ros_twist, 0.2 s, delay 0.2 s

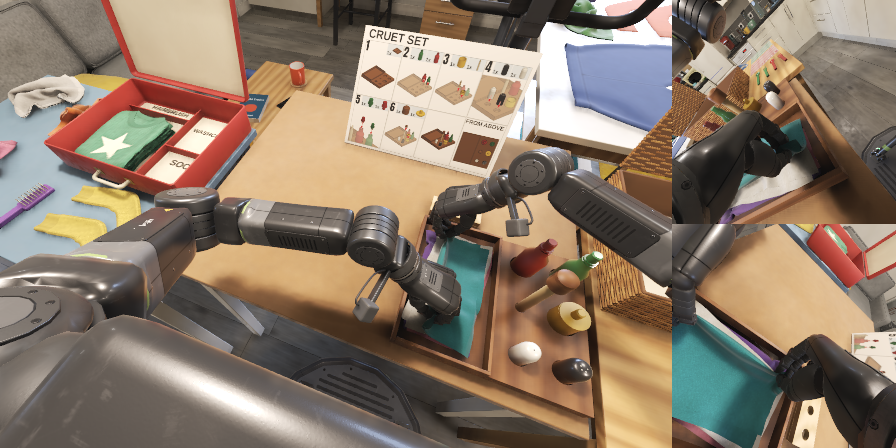R 475 -84 61, -1 -14 -99, 3 99 -14, 0, tips 15 45 122, 21 57 125, 4 55 124, -13 52 122, -27 54 109. L 285 -77 62, -1 -14 -99, 2 99 -14, 0, tips 15 -45 122, 21 -57 125, 4 -56 124, -13 -53 122, -28 -54 110. Base. Head 20 54. Camera 81 24 608, 51 20 -84, 34 -94 -2

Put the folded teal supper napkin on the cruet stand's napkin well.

right_twist: {linear: {x: -0.001, y: 0.018, z: -0.024}, angular: {x: -0.03, y: 0.00, z: 0.00}}
right_gripper: {position: 0.000}
right_thumb: {thumb_x: 0.000, thumb_y: 0.000, thumb_z: 0.000}
right_index: {index_x: 0.000, index_y: 0.000, index_z: 0.000}
right_middle: {middle_x: 0.000, middle_y: 0.000, middle_z: 0.000}
right_ring: {ring_x: 0.000, ring_y: 0.000, ring_z: 0.000}
right_little: {little_x: 0.000, little_y: 0.000, little_z: 0.000}
left_twist: {linear: {x: -0.001, y: 0.020, z: -0.025}, angular: {x: -0.04, y: 0.01, z: 0.00}}
left_gripper: {position: 0.000}
left_thumb: {thumb_x: 0.000, thumb_y: 0.000, thumb_z: 0.000}
left_index: {index_x: 0.000, index_y: 0.000, index_z: 0.000}
left_middle: {middle_x: 0.000, middle_y: 0.000, middle_z: 0.000}
left_ring: {ring_x: 0.000, ring_y: 0.000, ring_z: 0.000}
left_little: {little_x: 0.000, little_y: 0.000, little_z: 0.000}
cmd_vel: {linear: {x: 0.000, y: 0.000}, angular: {z: 0.00}}
head: {pan: 0.00, tilt: 0.00}
